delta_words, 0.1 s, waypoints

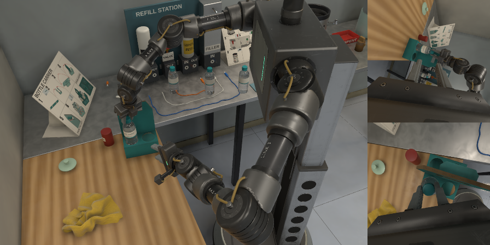R -297 940 1098, -23 94 25, 73 0 68, 29. L -141 863 818, -59 37 71, -24 -93 29, 36. Base. Camera 1144, -3 66 75, 100 5 0

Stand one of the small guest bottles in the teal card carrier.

R down 31 tipaway 0 close 5 L right 0 tipaway 0 B500500500
